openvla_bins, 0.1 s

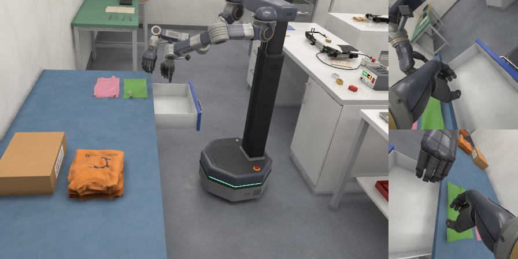R -263 -369 2181, -8 88 48, -21 45 -87, 32, tips 14 23 124, 21 70 126, 4 71 125, -12 71 122, -28 73 110. L -146 -306 2097, -8 83 55, 15 55 -82, 34, tips 15 -22 125, 21 -71 125, 4 -71 125, -13 -72 122, -28 -74 109. Base. Camera 1727, 7 -85 -52

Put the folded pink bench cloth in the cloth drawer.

126 134 119 129 126 126 86 128 128 128 128 128 128 128 128 128 128 128 128 128 128 128 122 123 137 128 130 129 89 128 128 128 128 128 128 128 128 128 128 128 128 128 128 128 128 128 128
